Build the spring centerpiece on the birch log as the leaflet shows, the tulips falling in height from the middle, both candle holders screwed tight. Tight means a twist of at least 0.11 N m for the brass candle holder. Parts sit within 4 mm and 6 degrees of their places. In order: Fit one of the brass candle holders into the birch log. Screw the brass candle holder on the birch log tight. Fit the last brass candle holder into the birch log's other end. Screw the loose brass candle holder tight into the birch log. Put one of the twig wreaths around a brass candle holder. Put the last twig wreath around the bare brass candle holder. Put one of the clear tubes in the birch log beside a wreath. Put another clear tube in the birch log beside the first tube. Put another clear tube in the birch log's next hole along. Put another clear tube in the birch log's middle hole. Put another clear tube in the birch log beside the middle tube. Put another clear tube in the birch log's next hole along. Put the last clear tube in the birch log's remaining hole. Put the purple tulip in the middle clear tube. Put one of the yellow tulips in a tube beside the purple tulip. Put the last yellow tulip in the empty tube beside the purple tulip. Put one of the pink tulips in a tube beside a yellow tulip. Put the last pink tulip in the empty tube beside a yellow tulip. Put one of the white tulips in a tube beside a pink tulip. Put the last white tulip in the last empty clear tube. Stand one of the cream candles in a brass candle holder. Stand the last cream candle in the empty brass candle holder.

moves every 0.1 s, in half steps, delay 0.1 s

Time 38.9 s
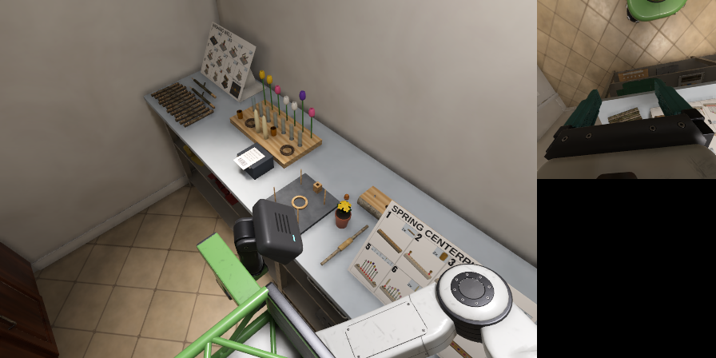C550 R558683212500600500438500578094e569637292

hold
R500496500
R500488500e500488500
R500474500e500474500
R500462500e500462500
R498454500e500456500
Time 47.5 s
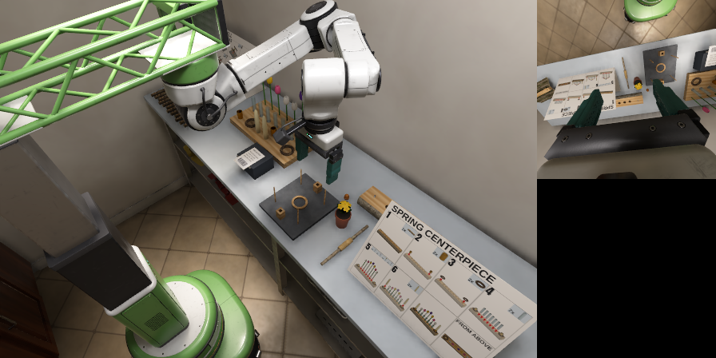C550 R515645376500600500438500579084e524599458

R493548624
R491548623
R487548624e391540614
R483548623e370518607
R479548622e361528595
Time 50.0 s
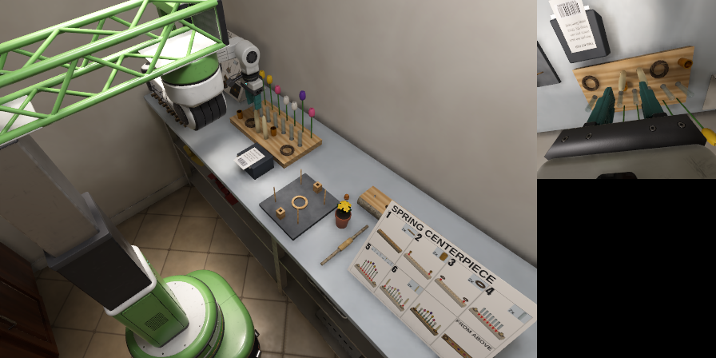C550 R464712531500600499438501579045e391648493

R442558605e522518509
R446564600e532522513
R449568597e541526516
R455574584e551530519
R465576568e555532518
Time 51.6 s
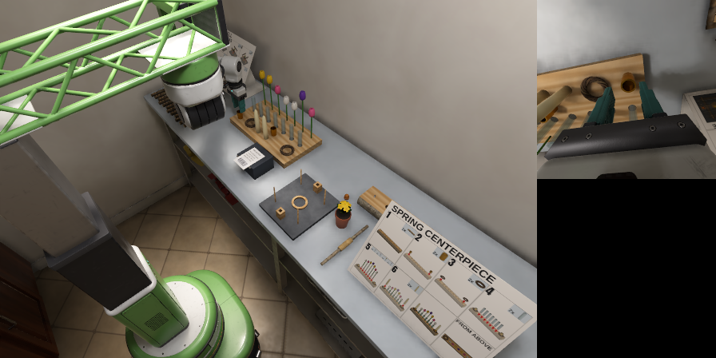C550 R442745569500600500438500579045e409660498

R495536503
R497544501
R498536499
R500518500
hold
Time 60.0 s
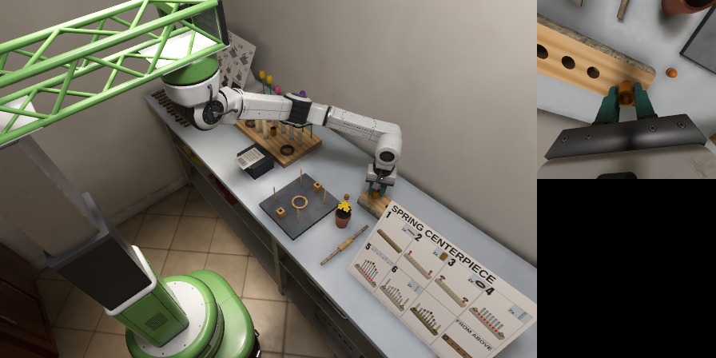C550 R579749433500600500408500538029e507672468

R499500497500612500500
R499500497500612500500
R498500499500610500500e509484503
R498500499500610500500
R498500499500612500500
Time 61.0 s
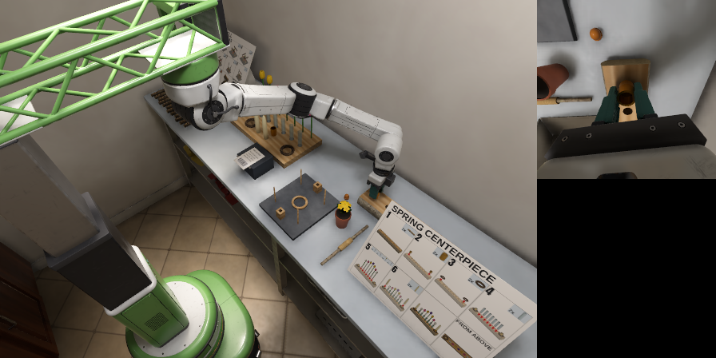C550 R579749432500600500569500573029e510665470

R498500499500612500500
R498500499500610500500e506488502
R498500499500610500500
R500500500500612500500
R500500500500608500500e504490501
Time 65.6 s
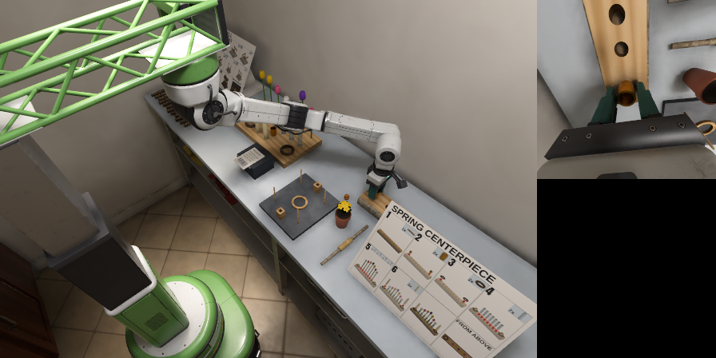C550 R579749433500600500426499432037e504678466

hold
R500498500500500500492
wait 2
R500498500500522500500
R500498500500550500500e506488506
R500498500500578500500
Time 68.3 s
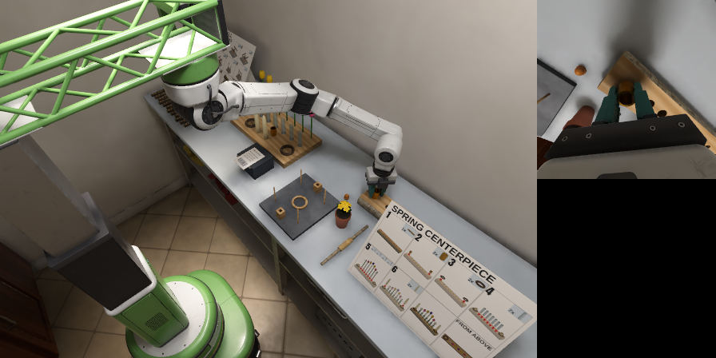C550 R579749432500600500599500490028e512662470

R500500500500606500500
R500500500500588500500
R500500500500564500510
R500500500500534500509
R500500500500512500500
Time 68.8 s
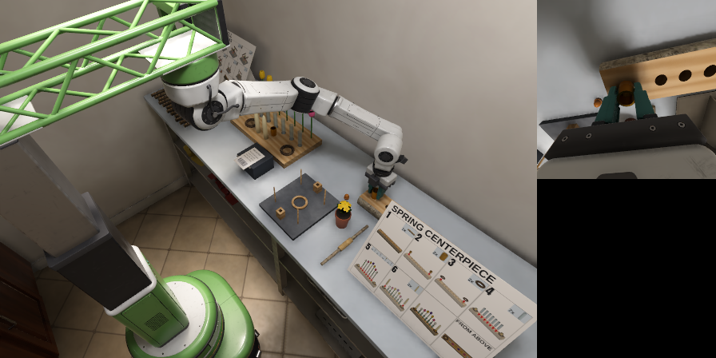C550 R579749432500600500561500421028e512661471

hold
hold
hold
R500498500500496500500
R500498500500478500500e502496501
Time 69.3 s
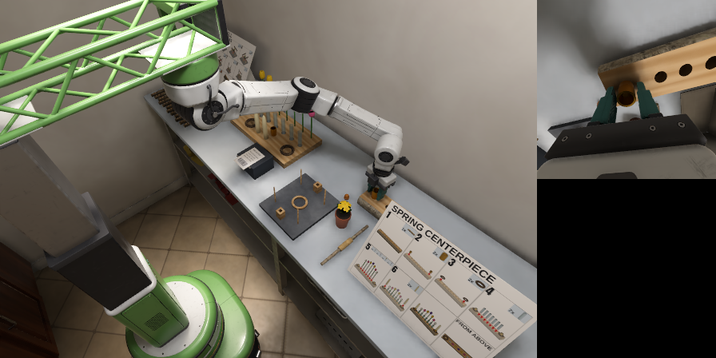C550 R579749432500600500553500415037e512661470

R500498500500454500500
R500498500500424500500
R498500499500400500500e496506501
R498500499500392500500
R500500500500390500500
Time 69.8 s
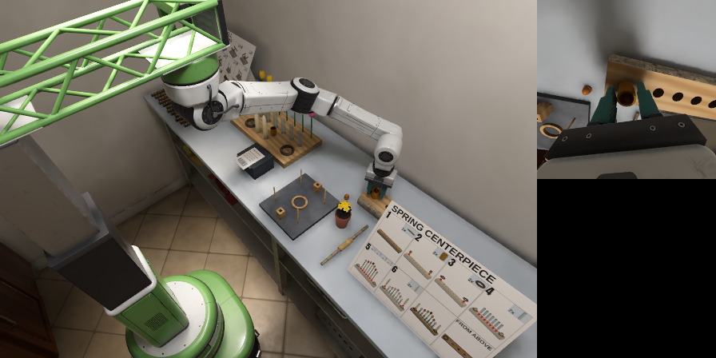C550 R579749432500600500593500462037e512661471

R500500500500388500500e496508499
R500500500500388500500
R500498500500390500500
R498500499500390500500e496510499
R498500499500390500500
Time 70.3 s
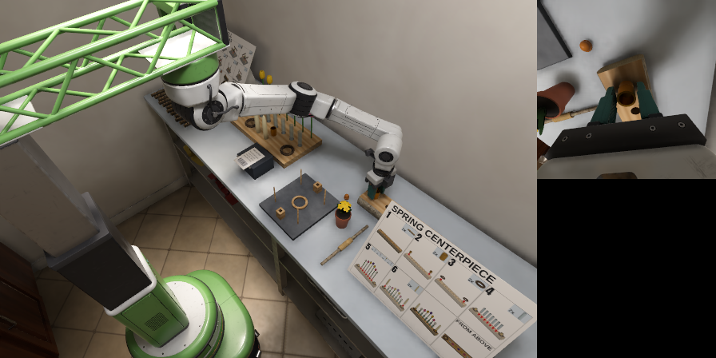C550 R579749433500600500580500559037e511664470

R500498500500390500500
R500498500500390500500e497512497
R500500500500390500500
R501500498500390500500
R500500500500388500500e495512496
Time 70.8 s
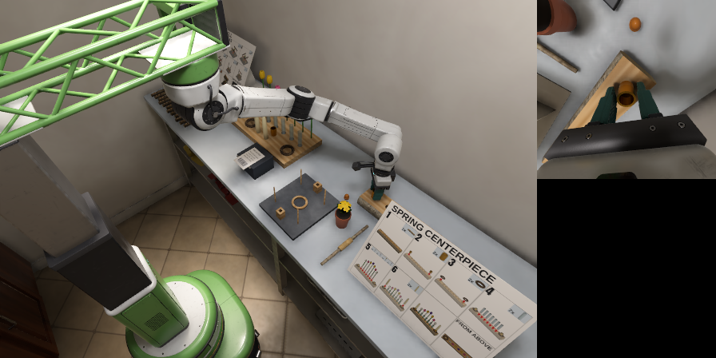C550 R579749433500600500492500600037e509667470

R498500499500388500500
R500498500500390500500
R501498498500390500500e491514495
R500500500500390500500
R500500500500390500500e493512496
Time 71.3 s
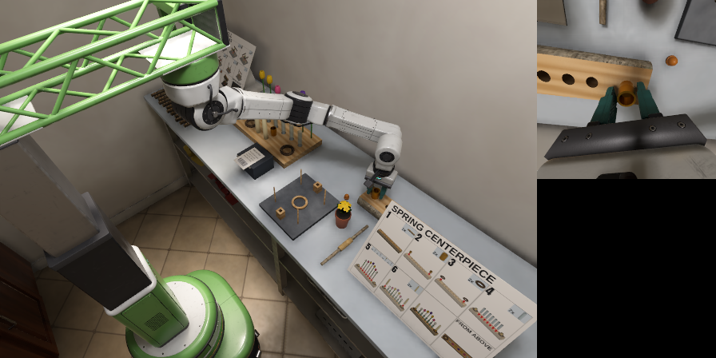C550 R579749432500600500411500545037e507671468

R498500499500388500500
R500498500500388500500
R500500500500394500500e491516495
R500500500500412500500
R500500500500436500500
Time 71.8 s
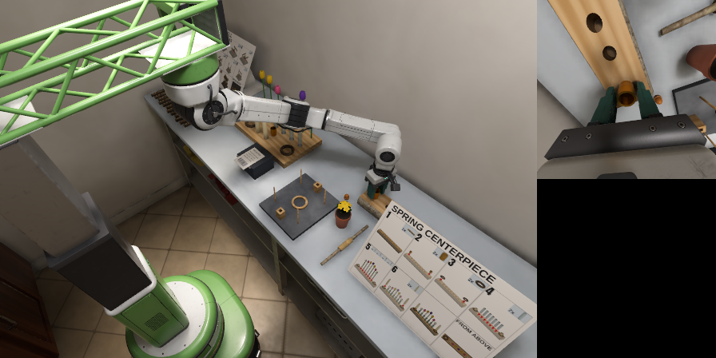C550 R579749432500600500410499457037e505676467

R498500499500466500500
hold
hold
R500498500500500500486
hold
hold
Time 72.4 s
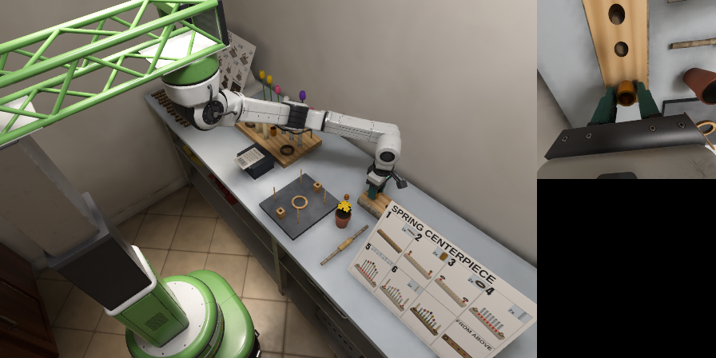C550 R579749433500600500427499432037e505677466

R501500498
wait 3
R500500500500500500492
hold
hold
R501500498500522500500
R501500498500550500500e504488506
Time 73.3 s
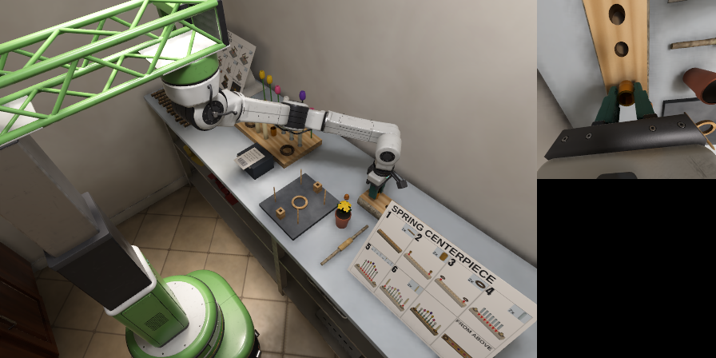C550 R579749433500600500425500433028e505677466

R501500498500578500500
R500500500500598500500
R500500500500608500500e508480509
R499500497500612500500
R499500497500612500500
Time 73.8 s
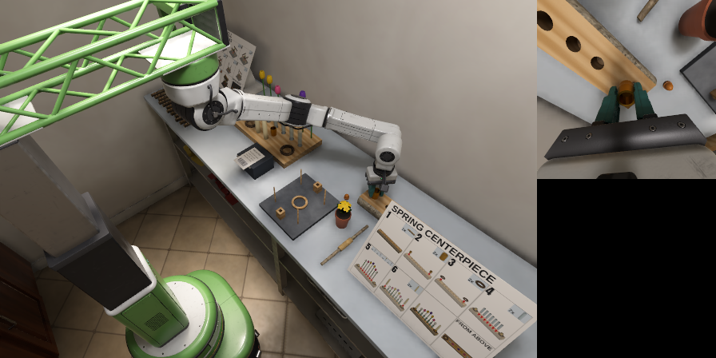C550 R579749433500600500400500508028e506674468

R499500497500610500500e506482506
R499500497500610500500
R498500499500612500500
R498500499500612500500e507484504
R498500499500610500500
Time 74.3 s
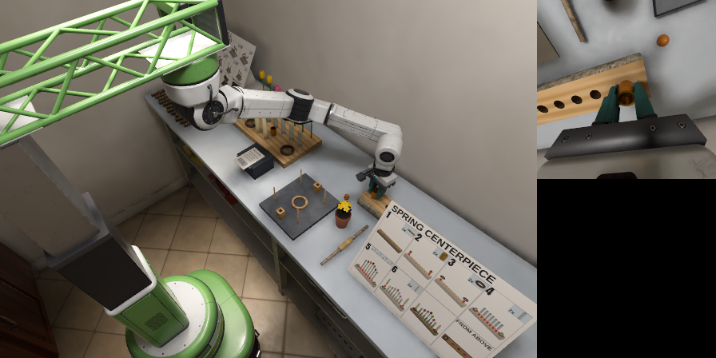C550 R580749433500600500455500590028e508670469

R498500499500610500500
R498500499500610500500e507486504
R498500499500612500500
R498500499500612500500
R498500499500610500500e506486502
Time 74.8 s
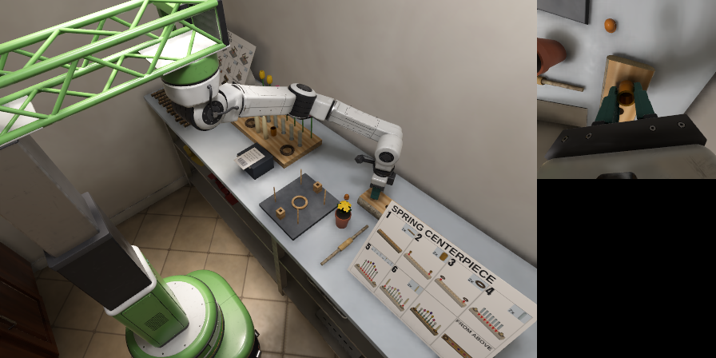C550 R580749432500600500553500585028e510666470

R498500499500610500500
R497500501500610500500
R497500501500610500500e506490502
R497500501500612500500
R500500500500612500500
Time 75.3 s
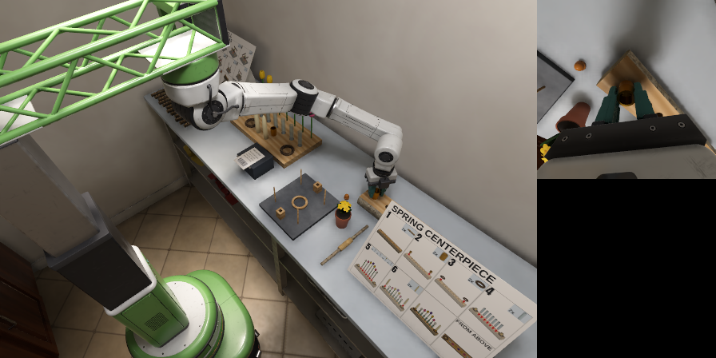C550 R579749432500600500599500510028e511663470

R500500500500610500500e506490500
R500500500500606500500
R499500502500588500500
R500500500500564500510
R500500500500536500509
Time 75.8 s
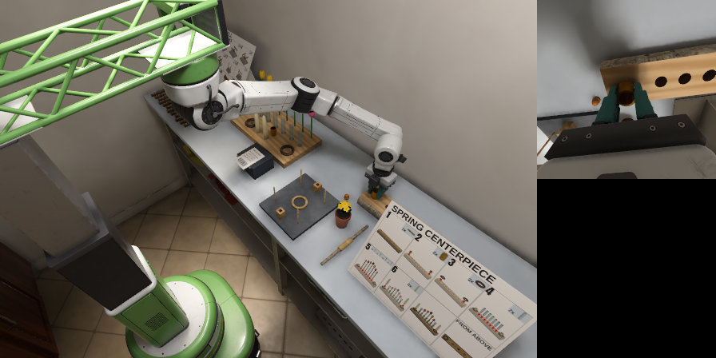C550 R579749432500600500561500421028e512661471

hold
hold
hold
R500500500
R500500500500496500500
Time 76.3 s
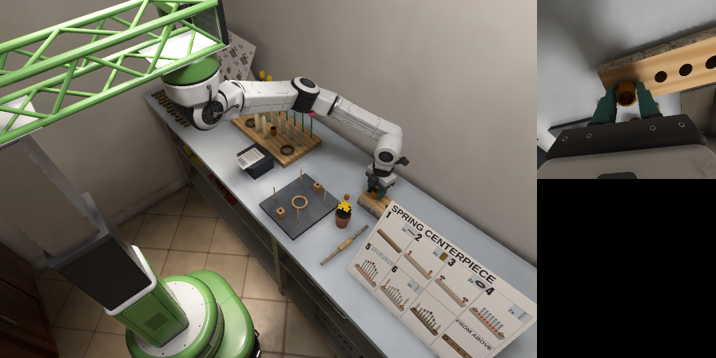C550 R579750432500600500553500415037e512661470

R500500500500476500500e502494501
R500498500500452500500
R500498500500424500500
R498500499500402500500
R500500500500392500500e498506499
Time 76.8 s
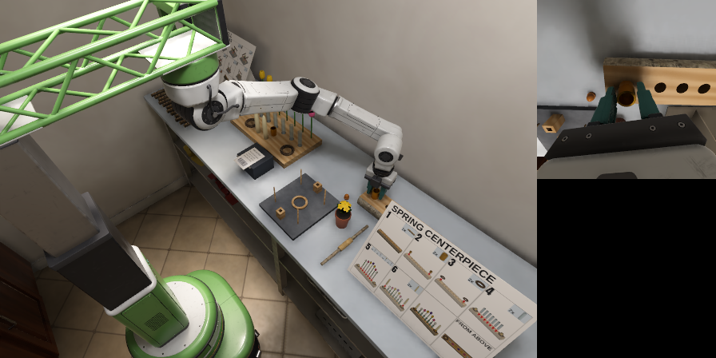C550 R579750432500600499583500445037e512661470

R500500500500390500500
R500498500502390501500
R498500499500390500500e496510499
R500500500500390500500
R500498500500388500500
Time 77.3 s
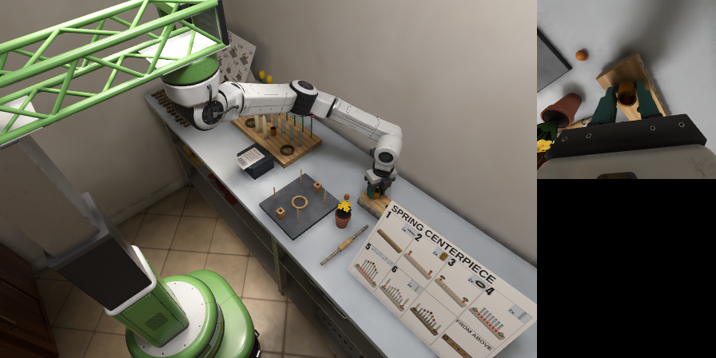C550 R579750432500600500591500541037e511663470

R500500500500388500500e497510497
R500500500500390500500
R500500500500390500500
R498500499500390500500e494512498
R498498499500390500500
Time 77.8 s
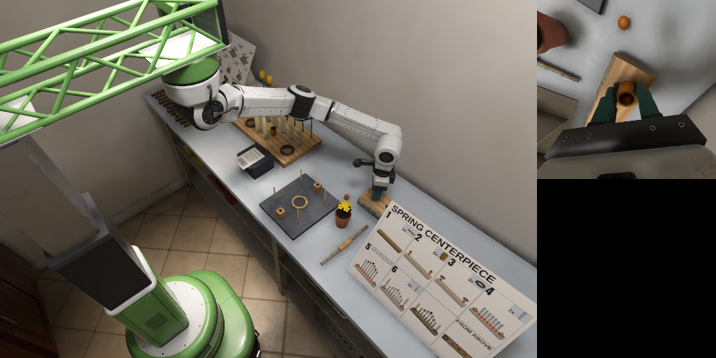C550 R579750433500600500512500599037e510667470

R500498500500390500500
R500500500500388500500e495514496
R500500500500388500500
R501498498500390500500
R498500499500390500500e493514496
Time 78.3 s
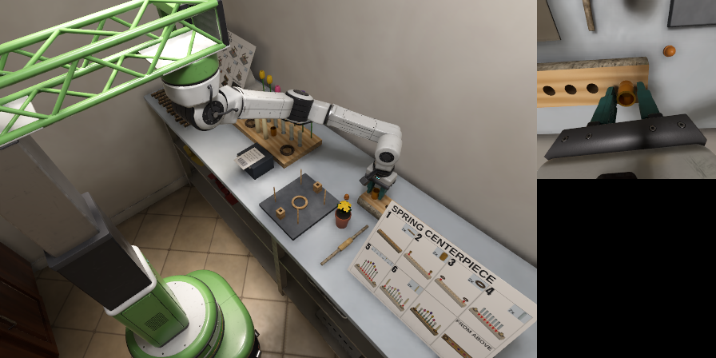C550 R579750433500600500421500562037e508670469

R500500500500390500500
R500498500500390500500
R499500497500390500500e492516493
R500500500500392500500
R500500500500412500500
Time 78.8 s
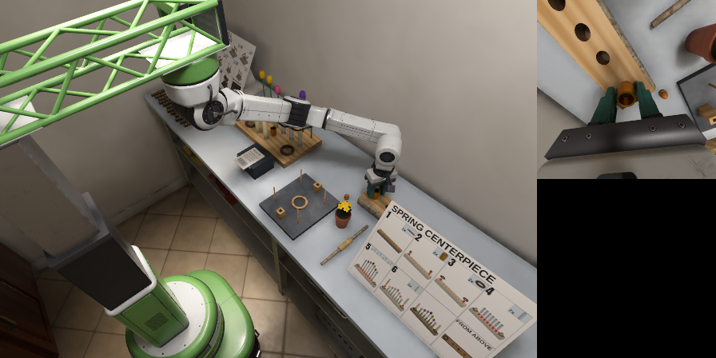C550 R579750432500600500403500476037e506675467

R500500500500436500500e495508496
R498498499500466500500
R500498500
hold
R500500500500500500486
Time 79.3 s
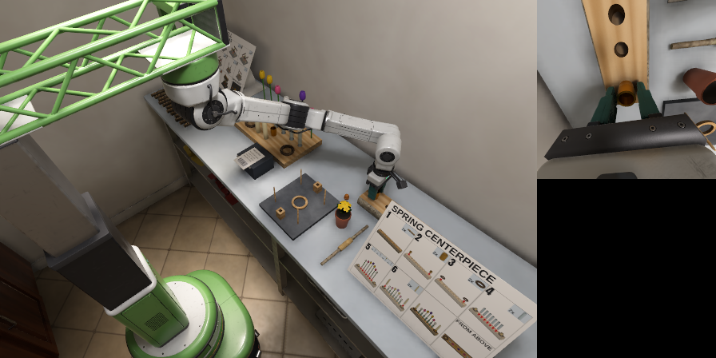C550 R579750432500600499426499432037e505677466

hold
hold
hold
hold
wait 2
R500500500500500500490
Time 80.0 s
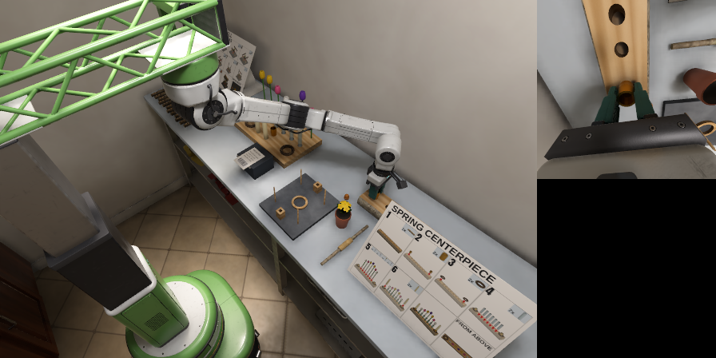C550 R579750433500600499426499432029e505677466

hold
hold
R500498500500522500500
R500500500500550500500
R500500500500578500500
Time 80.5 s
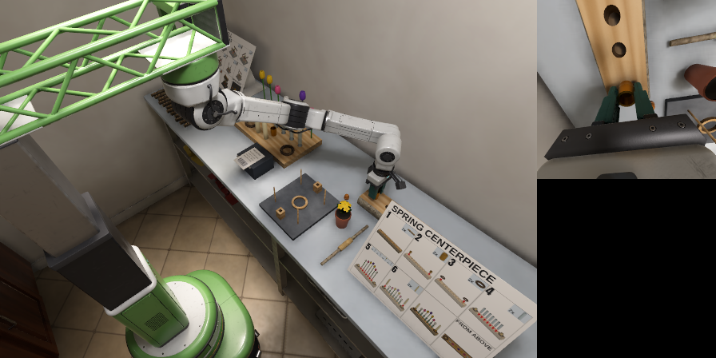C550 R579750433500600500419499441029e505677466

R500500500501598498500e510482509
R498500499501608498500
R498500499500610500500
R498500499500610500500e508482507
R498500499500612500500
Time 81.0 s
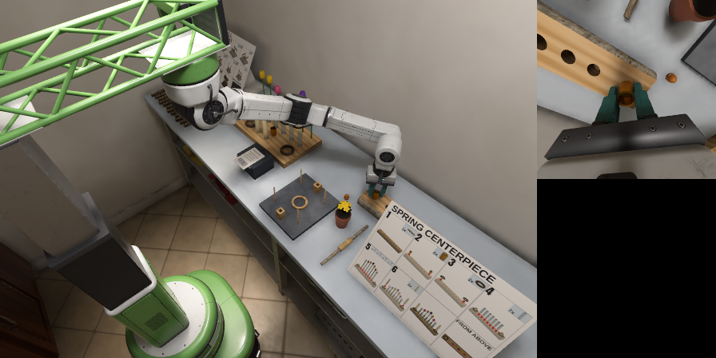C550 R579750433500600500404500528029e507673468

R498500499500612500500
R498500499500610500500e507484504
R498500499500610500500
R498500499500610500500
R498500499500612500500e507484504
